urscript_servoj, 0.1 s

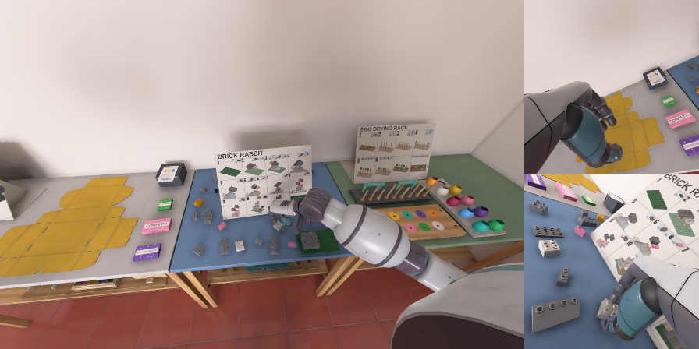R joints 19 47 -22 122 37 -62 11, 538 -229 26, 0 -1 -100, 88 47 0, 12, tips 21 35 153, 23 81 155, 9 54 84. L joints 119 90 -92 120 75 -66 34, 589 478 394, 1 0 -100, -100 0 -1, 36, tips 21 -30 154, 30 -86 154, 5 -87 154. Torso joints 515. Base. Camera 168 -27 712, 69 -23 -69, -32 -95 0
servoj([0.3331, 0.8249, -0.3911, 2.1346, 0.6440, -1.0818, 0.1967]) # right
rq_move(230) # right
set_thumb([0.021, 0.035, 0.153]) # right
set_index([0.023, 0.081, 0.155]) # right
set_middle([0.009, 0.054, 0.084]) # right
servoj([2.0749, 1.5767, -1.6023, 2.1028, 1.3064, -1.1476, 0.5874]) # left
rq_move(179) # left
set_thumb([0.021, -0.030, 0.154]) # left
set_index([0.030, -0.086, 0.154]) # left
set_middle([0.005, -0.087, 0.154]) # left
set_torso([0.515])
set_base([0.000, 0.000, 0.0000])

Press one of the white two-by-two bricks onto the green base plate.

servoj([0.3383, 0.8384, -0.3762, 2.1670, 0.6533, -1.1091, 0.2148]) # right
rq_move(255) # right
set_thumb([0.024, 0.062, 0.144]) # right
set_index([0.027, 0.055, 0.146]) # right
set_middle([0.009, 0.054, 0.081]) # right
set_index([0.030, -0.087, 0.154]) # left
